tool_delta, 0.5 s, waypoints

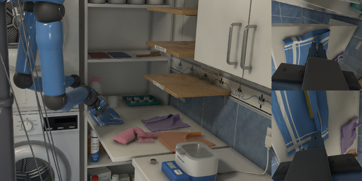R -122 641 1888, 54 72 44, 70 -67 24, 3. L -186 642 2070, 64 73 23, 69 -68 24, 7. Base. Camera 677, 1 25 97, 100 -3 0

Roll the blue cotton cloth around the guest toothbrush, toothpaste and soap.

R501502498499500500519 L500500499500500500515 B500500500
